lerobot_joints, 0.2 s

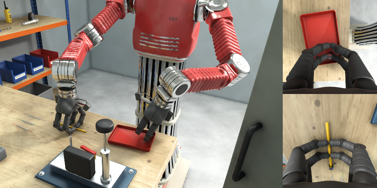R joints 70 4 -60 34 55 -87 25, 671 -122 -5, 1 0 -100, 100 1 1, 0, tips 18 -10 127, 18 7 127, -18 8 127, -18 -8 127. L joints 58 26 -51 70 -108 89 -149, 602 142 26, -1 -36 -93, -100 3 0, 0, tips 18 6 146, 18 -7 146, -18 -13 146, -18 13 146. Torso joints 510. Camera 1240 379 537, -82 -33 -46, -40 92 5
{"right_j1.pos": 70.5, "right_j2.pos": 3.7, "right_j3.pos": -59.9, "right_j4.pos": 34.0, "right_j5.pos": 54.7, "right_j6.pos": -86.8, "right_j7.pos": 25.1, "right_grip.pos": 0, "right_thumb_x.pos": 18.4, "right_thumb_y.pos": -9.6, "right_thumb_z.pos": 127.4, "right_index_x.pos": 18.4, "right_index_y.pos": 6.7, "right_index_z.pos": 127.3, "right_middle_x.pos": -18.4, "right_middle_y.pos": 7.9, "right_middle_z.pos": 126.9, "right_ring_x.pos": -18.4, "right_ring_y.pos": -8.0, "right_ring_z.pos": 127.1, "left_j1.pos": 58.3, "left_j2.pos": 25.6, "left_j3.pos": -50.8, "left_j4.pos": 70.1, "left_j5.pos": -107.9, "left_j6.pos": 88.5, "left_j7.pos": -149.4, "left_grip.pos": 0, "left_thumb_x.pos": 18.4, "left_thumb_y.pos": 6.3, "left_thumb_z.pos": 145.8, "left_index_x.pos": 18.4, "left_index_y.pos": -6.8, "left_index_z.pos": 145.6, "left_middle_x.pos": -18.4, "left_middle_y.pos": -13.2, "left_middle_z.pos": 146.2, "left_ring_x.pos": -18.4, "left_ring_y.pos": 13.2, "left_ring_z.pos": 146.3, "t1.pos": 509.8}

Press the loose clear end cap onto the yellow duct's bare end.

{"right_j1.pos": 70.0, "right_j2.pos": 4.5, "right_j3.pos": -59.8, "right_j4.pos": 35.7, "right_j5.pos": 54.6, "right_j6.pos": -86.9, "right_j7.pos": 25.8, "right_grip.pos": 0, "right_thumb_x.pos": 18.4, "right_thumb_y.pos": -2.1, "right_thumb_z.pos": 122.2, "right_index_x.pos": 18.4, "right_index_y.pos": -7.9, "right_index_z.pos": 117.8, "right_middle_x.pos": -18.4, "right_middle_y.pos": -7.3, "right_middle_z.pos": 116.8, "right_ring_x.pos": -18.4, "right_ring_y.pos": 7.9, "right_ring_z.pos": 117.6, "left_j1.pos": 58.1, "left_j2.pos": 25.3, "left_j3.pos": -49.7, "left_j4.pos": 70.5, "left_j5.pos": -108.6, "left_j6.pos": 89.4, "left_j7.pos": -149.2, "left_grip.pos": 0, "left_thumb_x.pos": 18.4, "left_thumb_y.pos": 4.4, "left_thumb_z.pos": 144.9, "left_index_x.pos": 18.4, "left_index_y.pos": -3.5, "left_index_z.pos": 144.1, "left_middle_x.pos": -18.4, "left_middle_y.pos": -7.7, "left_middle_z.pos": 144.4, "left_ring_x.pos": -18.4, "left_ring_y.pos": 7.8, "left_ring_z.pos": 144.4, "t1.pos": 510.6}
